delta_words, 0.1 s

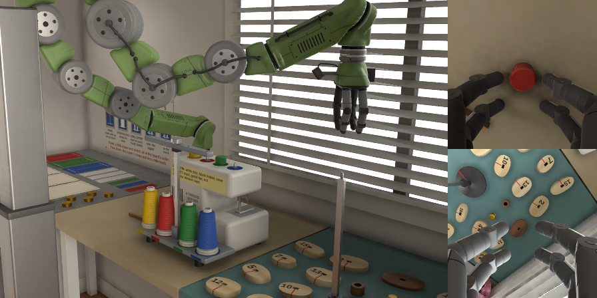R 294 215 1217, 0 100 0, -3 0 100, 30, tips 19 -23 147, 18 23 146, -18 23 146, -18 -23 146. L -73 582 1788, 0 100 0, 100 0 -3, 43, tips 18 30 147, 18 -29 146, -18 -29 147, -18 29 146. Base. Camera 606, 0 22 98, 100 -1 0

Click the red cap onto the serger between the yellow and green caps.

R right 0 tipaway 0 open 1i500500500m500500500r500500500 L right 0 close 6t500494500i500505500m500506500r500495500 B500500500
